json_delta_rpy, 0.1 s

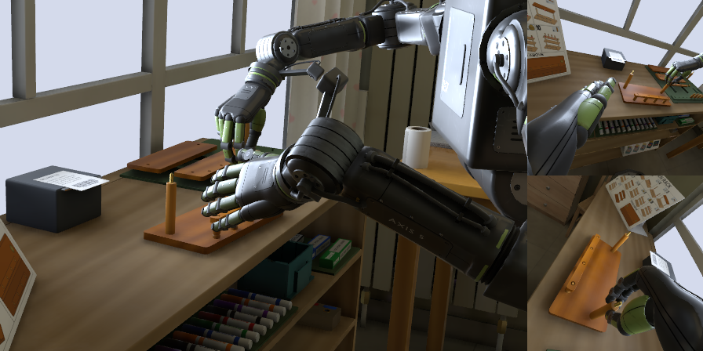R 409 -265 95, 2 4 -100, 58 81 4, 7, tips 14 37 124, 24 59 125, 6 58 125, -10 42 56, -22 42 51. L 335 201 158, -34 -74 -58, -93 37 7, 29, tips 56 -104 74, 27 -143 97, 4 -153 102, -18 -145 97, -39 -122 87. Base. Camera 372 1247 469, 0 -97 -26, -100 -1 6

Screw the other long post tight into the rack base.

{"right": {"position": {"x": -0.4, "y": 0.8, "z": -0.1}, "rotation": {"roll": -0.2, "pitch": -0.1, "yaw": -7.1}, "grip": 0.00}}
